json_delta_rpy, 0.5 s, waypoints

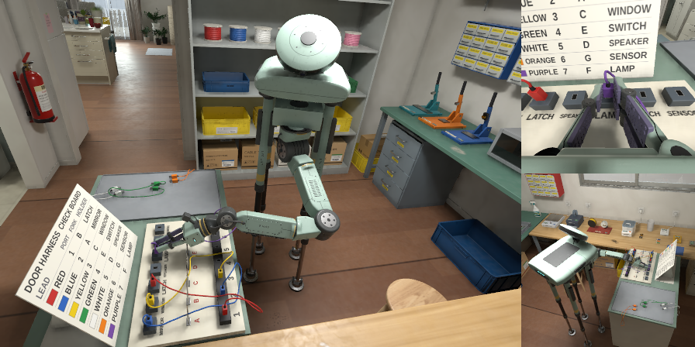R 686 -409 66, 35 -85 -39, -94 -35 -7, 17. Base. Camera 1381 -20 861, -84 -8 -54, -14 99 7

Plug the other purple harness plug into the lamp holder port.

{"arm": {"position": {"x": 2.3, "y": -7.5, "z": -12.2}, "rotation": {"roll": 11.2, "pitch": 4.2, "yaw": 0.7}, "grip": 0.00}, "base": {"forward": 0.1, "left": 0.1, "turn_left": 0.0}}
